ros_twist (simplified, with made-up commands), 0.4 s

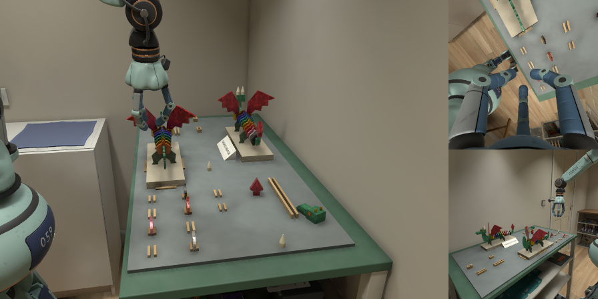R 341 92 243, -4 12 -99, 57 -81 -12, 28, tips 0 -22 147, 19 11 146, -19 11 147. Base. Camera 425 -735 514, 11 91 -39, 99 -11 1

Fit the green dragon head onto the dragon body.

twist: {linear: {x: 0.020, y: -0.006, z: -0.010}, angular: {x: -0.02, y: -0.01, z: 0.04}}
gripper: {position: 0.043}
thumb: {thumb_x: 0.000, thumb_y: -0.028, thumb_z: 0.000}
index: {index_x: 0.023, index_y: 0.013, index_z: 0.001}
middle: {middle_x: -0.025, middle_y: 0.015, middle_z: 0.000}
cmd_vel: {linear: {x: 0.000, y: 0.000}, angular: {z: 0.000}}
